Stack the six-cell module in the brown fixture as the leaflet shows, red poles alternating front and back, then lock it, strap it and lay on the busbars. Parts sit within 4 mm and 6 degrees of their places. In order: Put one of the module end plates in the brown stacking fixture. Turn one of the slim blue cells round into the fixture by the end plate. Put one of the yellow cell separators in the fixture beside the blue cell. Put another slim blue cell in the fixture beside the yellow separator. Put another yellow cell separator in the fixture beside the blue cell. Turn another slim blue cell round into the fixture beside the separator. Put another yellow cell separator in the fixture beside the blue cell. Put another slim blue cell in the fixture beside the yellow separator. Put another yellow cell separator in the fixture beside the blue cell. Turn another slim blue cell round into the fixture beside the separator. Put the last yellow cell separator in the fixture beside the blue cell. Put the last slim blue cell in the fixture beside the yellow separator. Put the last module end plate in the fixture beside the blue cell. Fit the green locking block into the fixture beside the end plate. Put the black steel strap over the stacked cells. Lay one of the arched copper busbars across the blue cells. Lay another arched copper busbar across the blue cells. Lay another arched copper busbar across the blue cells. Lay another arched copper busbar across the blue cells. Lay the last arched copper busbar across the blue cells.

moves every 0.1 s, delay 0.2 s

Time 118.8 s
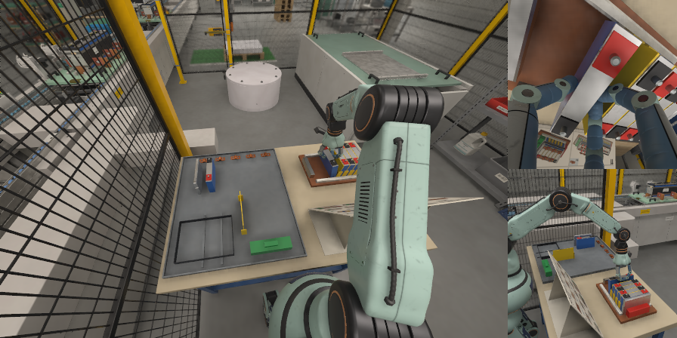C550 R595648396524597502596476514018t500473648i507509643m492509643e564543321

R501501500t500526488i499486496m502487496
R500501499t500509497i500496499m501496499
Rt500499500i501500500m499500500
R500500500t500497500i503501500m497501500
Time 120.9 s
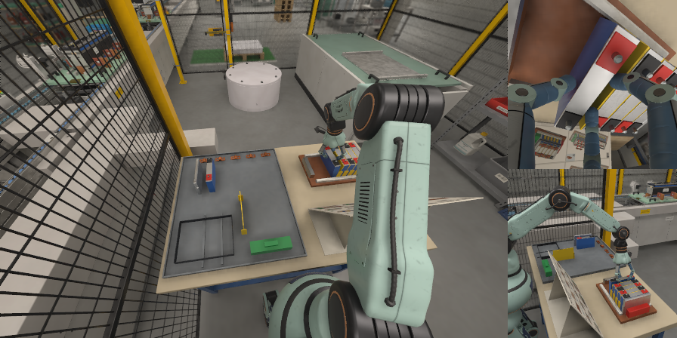C550 R596645397530595503594470514045t500470647i527515647m473515647e562542321

R501490500
R499487500500500501500
R496484499500500502500t500506500i495497500m506496500
R490488495499500502500t500504499i497498499m504497498
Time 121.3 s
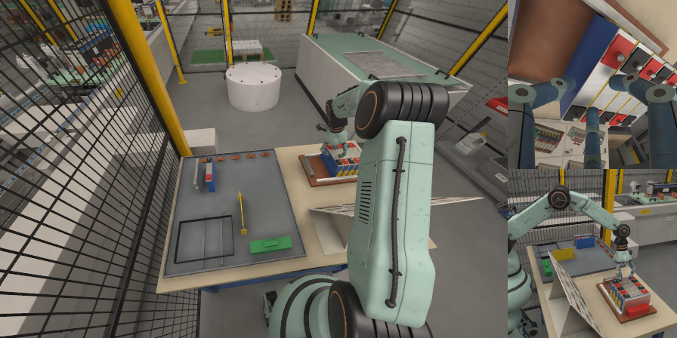C550 R597640397530595503594470514045t500470647i526515646m474516647e562540319

R482494489499500502500t500513496i484491494m517490493
R468494480500500503500t500504500i496498500m505497500
R455493471500500504500m501499501
R446494466499500504500t500500502i501501503m499501503
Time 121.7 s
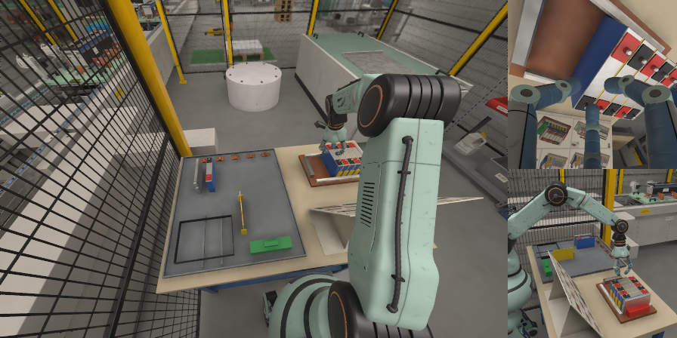C550 R588637392527596503595473514021t500480644i516509644m485509643e559534315

R442497464499501505500t500501500i498499500m502499500
R441500463499501505500t500513494i483490491m517490491
R440501462499500505500t500502500i499499500m500500501
R441501462498500506500t500506498i492496497m507496497
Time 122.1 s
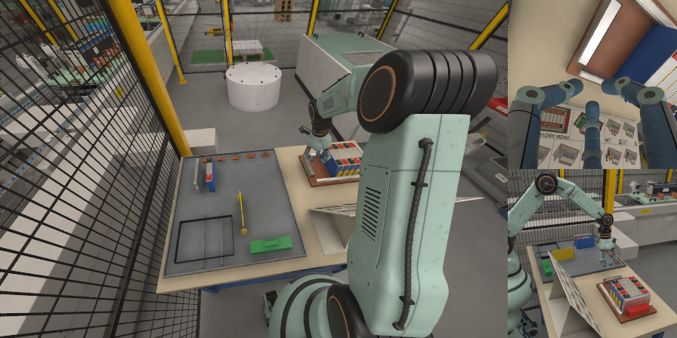C550 R564635377521598503597479514018t500482645i514508645m486508645e549523304

R441501462498500506500t500493503i507504504m493504504
R442502463499500506500t500497502i505503503m495503502
R440502462499501506500
R441502463499501505500t500499501
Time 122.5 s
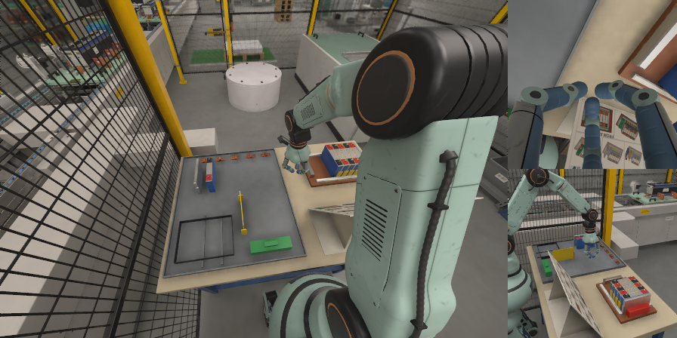C550 R538636360514599502598486514016t500482645i513508645m487507645e541517294

R440502462498500505500m498501501
R440503462498500506500
R442506464499500506500
R445510466499500506500
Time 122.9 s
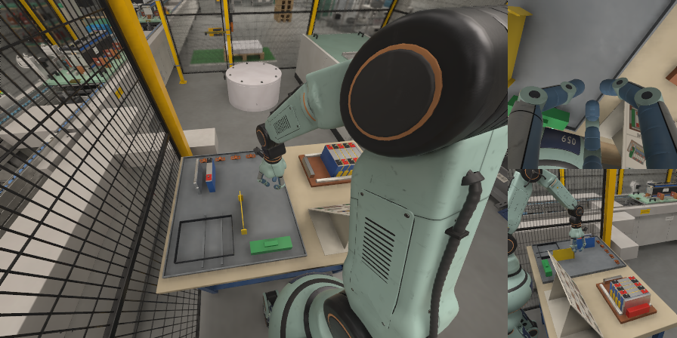C550 R512637344507600501599493514022t500481646i516509647m484509646e534514286

R449512468499500505500
R463511477499500504500
R477508486499500503500
R490504494
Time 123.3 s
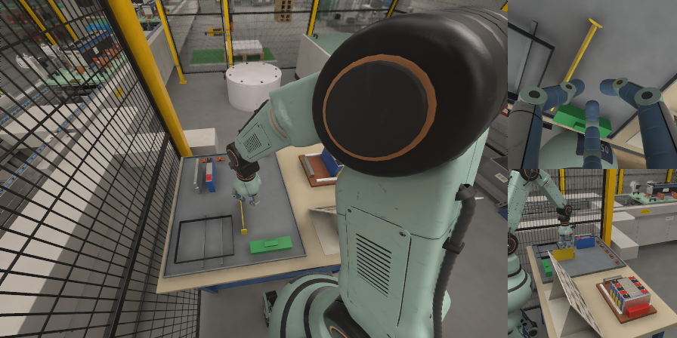C550 R491641331501600501599499514022t500481646i516509647m484509647e527515284

R497501498
hold
hold
R499509500
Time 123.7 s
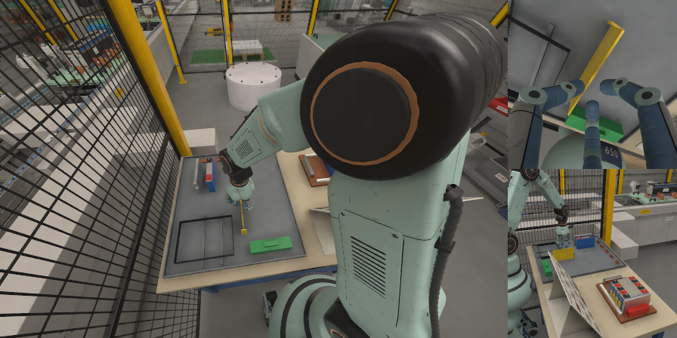C550 R488642329500600500599500514022t500481646i516509647m484509647e525515284

R498518500500500499500
R498521500
R499519500
R501511500
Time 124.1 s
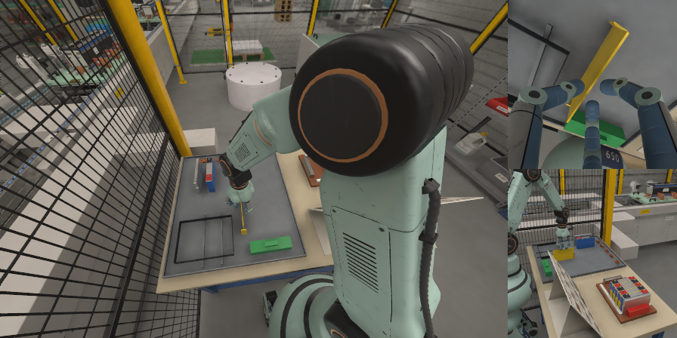C550 R488647329501600500599500514022t500481646i516509647m484509647e523517286

R501503500
hold
Rt500505500i496497500m504498500
hold
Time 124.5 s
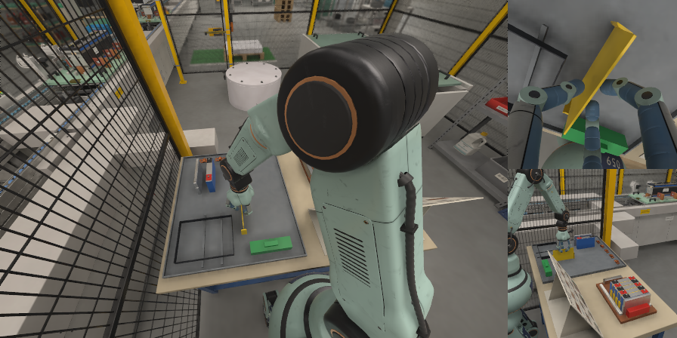C550 R488651329500600500599500514022t500481646i516509647m484509647e521519289

Rt500505500i496497500m505497500
Rt500505500i495497500m505497500
Rt500505500i495498500m505497500
Rt500505500i495498500m505497500
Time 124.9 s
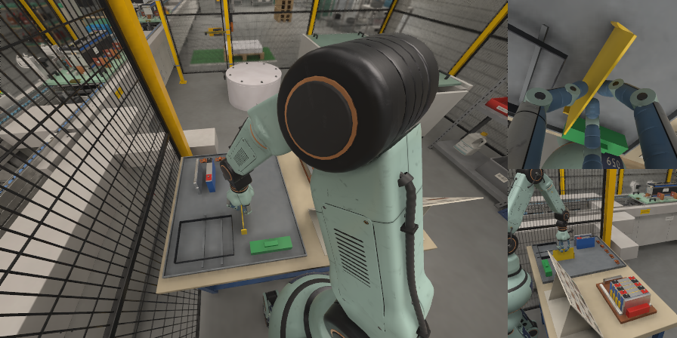C550 R488651329500600500599500514013t500486646i512507647m488507647e521519289

Rt500501500i495497500m505497500
Ri495496499m500499499
Rt500507497i493495495m508495495
Rt500519489i480488484m521487484
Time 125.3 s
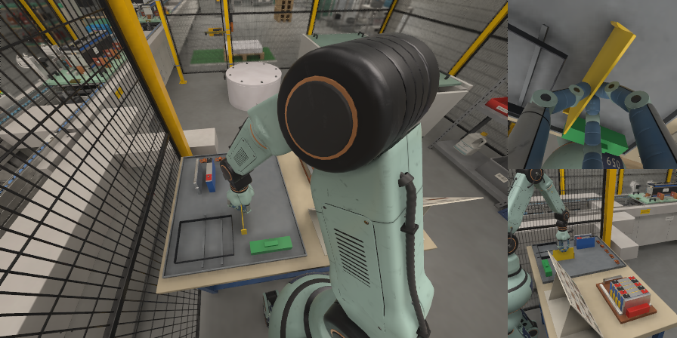C550 R488651329500600500599500514004t500488647i507505648m492505648e521519289

Rt500529480i470482471m532481471
Rt500531477i468480467m533480467
Rt500529479i468480467m533480467
hold
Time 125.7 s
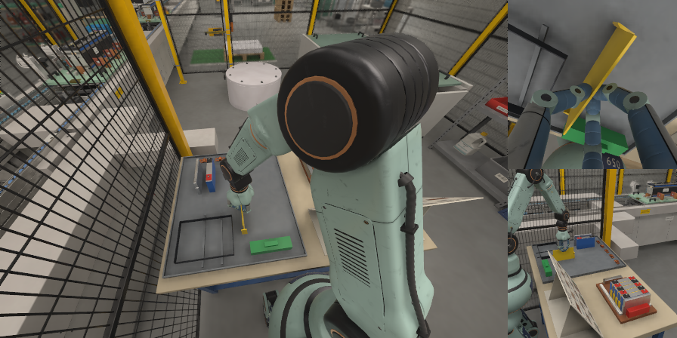C550 R488651329500600500599500514000t500491646i505504645m495504645e521519289

hold
R500492500
R501482501
R507471504
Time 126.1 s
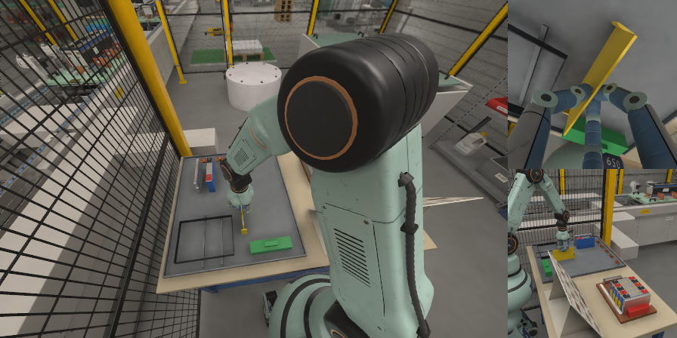C550 R488651329501600500599499514000t500492646i505504645m495504645e521519289

R515464510500500499500
R529465521499500497500
R542471530499500496500
R550483536499500495500
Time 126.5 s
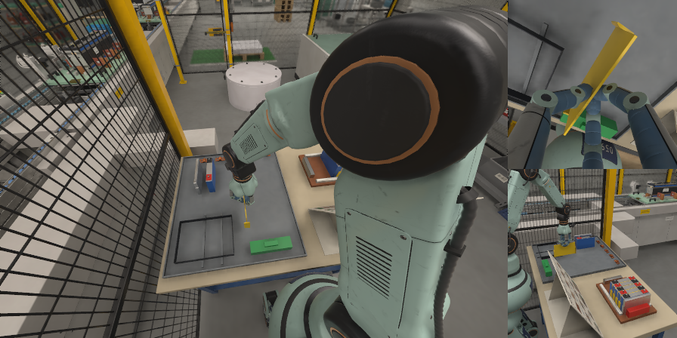C550 R495636334502600500599498514000t500492646i505504645m495504645e529513283

R554494537499500495500
R555500538499500495500
R555501538500500494500
R555501538500500494500
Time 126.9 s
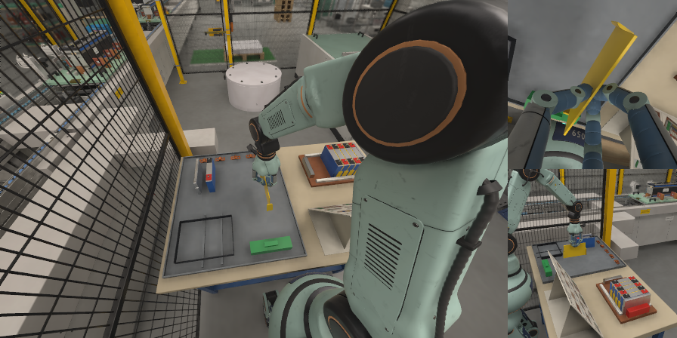C550 R518631350508600498599493514000t500492646i505504645m495504645e536514287

R554501538500499494500
R555501539500499494500
R555501539500500495500
R555501539500500495500
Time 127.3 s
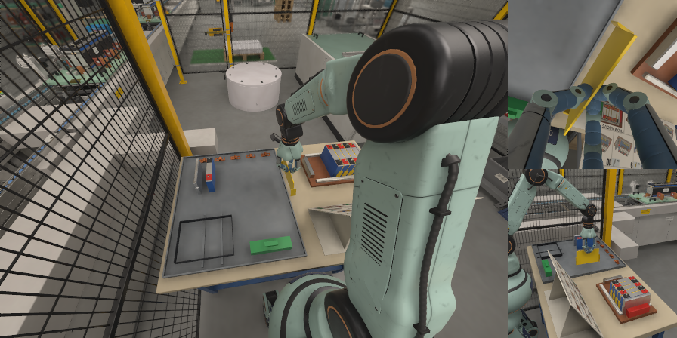C550 R542631366515599497598485515000t500492646i505504645m495504645e542519297

R555502538500499494500
R555506539500499494500
R554510538500500495500
R549516534500500495500
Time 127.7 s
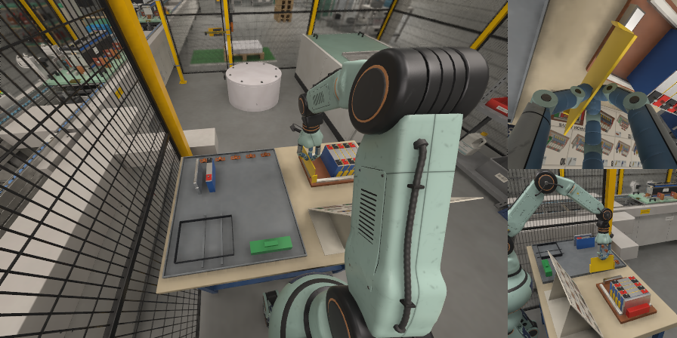C550 R566632382522598496597479515000t500492646i505504645m495504645e550528309

R543521530501500495500
R532519523
R518512514501499498500
R509507506
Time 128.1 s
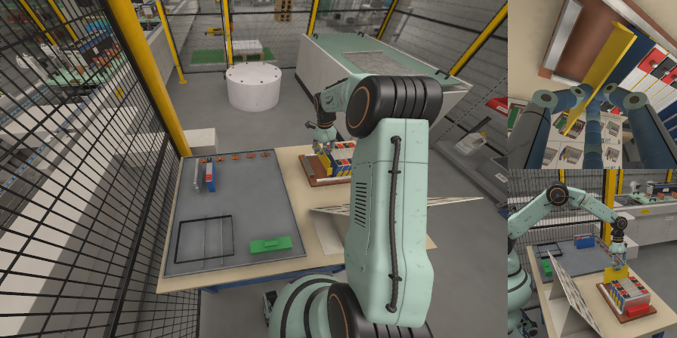C550 R584639395527596496595474515000t500492646i505504645m495504645e557540320

hold
hold
hold
R500503501499501500500
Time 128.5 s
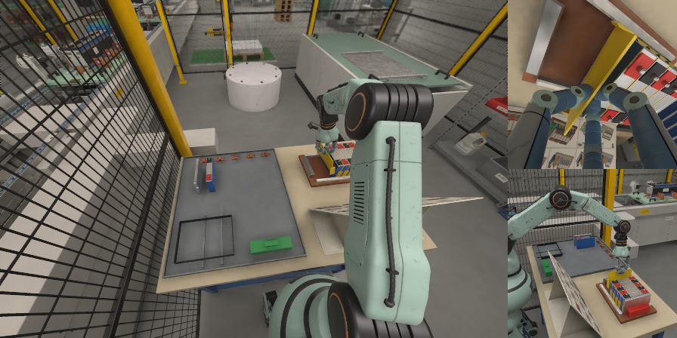C550 R587640396528596496595473515000t500492646i505504645m495504645e558542321

R500507501
R500509500
R499507501
R499506501
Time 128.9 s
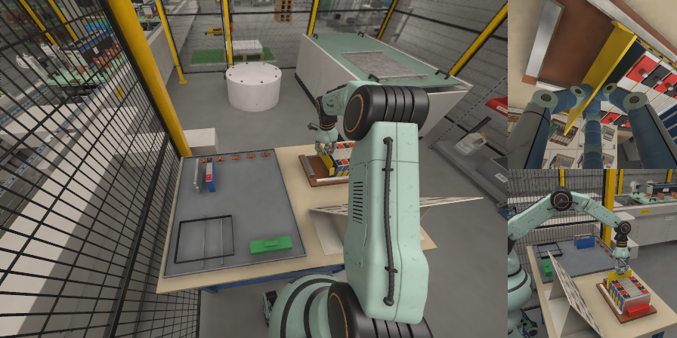C550 R587643396528596495595473515000t500492646i505504645m495504645e558544322

R500507502
R500507501
R501506500501500501500
R502504497504500501500
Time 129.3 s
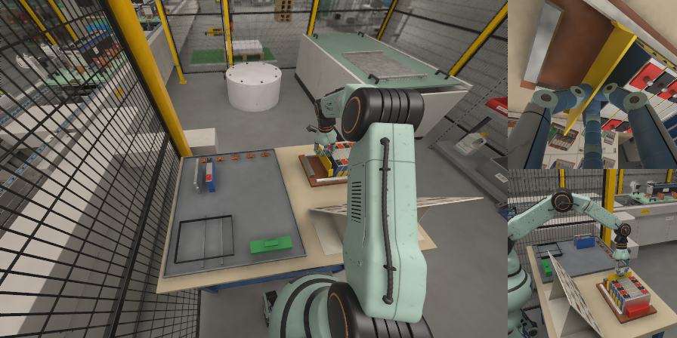C550 R587646397528596495595473515000t500492646i505504645m495504645e558545324

R504503495506500501500
R506502496
R507501499502500500500
R505501500
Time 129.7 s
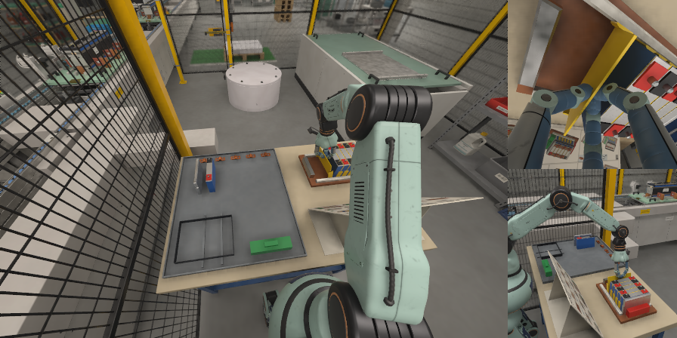C550 R588647396527596501596474513000t500492646i505504645m495504645e560542322

R503501500
R502502500
R501503500t500522485i474484477m526484477
Rt500508496i490494494m510494494
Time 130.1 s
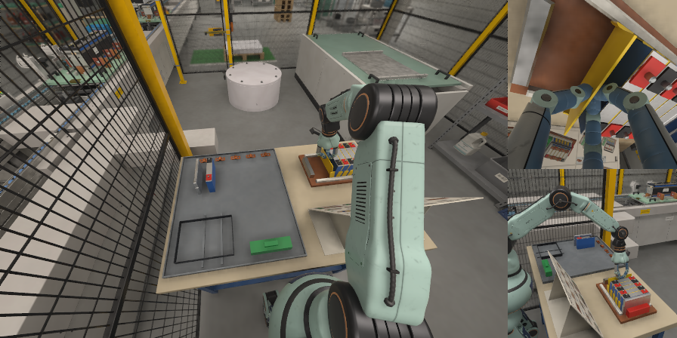C550 R590648396527596502595473513000t500492646i505504645m495504645e560543322

Rt500499500i501500500m499500500
Rt500497500i503501500m498501500
Rt500495500i504502500m496502500
Rt500493500i507503500m493503500
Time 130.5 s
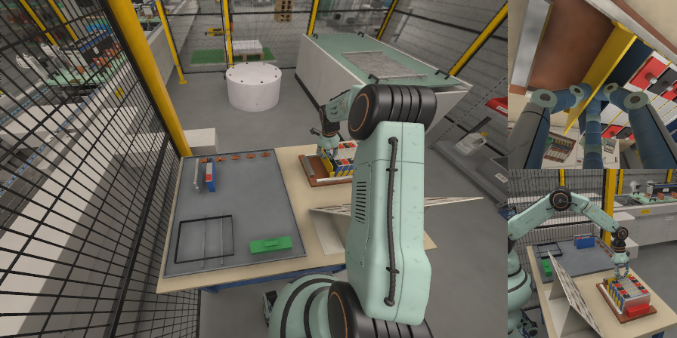C550 R590648396527596502595473513002t500490646i506505646m494505646e560543322

Rt500492500
Rt500497501i505502501m494502501
Ri503501501
hold
